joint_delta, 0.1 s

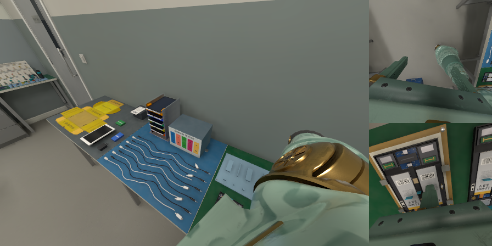R joints 19 70 -128 112 -11 -52 -156, -56 -376 926, 0 0 -100, 94 34 0, 0. L joints 76 89 -74 128 128 -112 74, 299 398 1287, 0 0 -100, 0 -100 0, 110. Torso joints 606. Base. Camera 81 -53 1656, 62 -48 -62, -62 -79 0

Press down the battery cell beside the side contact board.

R498493501490500504503501 L501500501502502498503500 B500500500
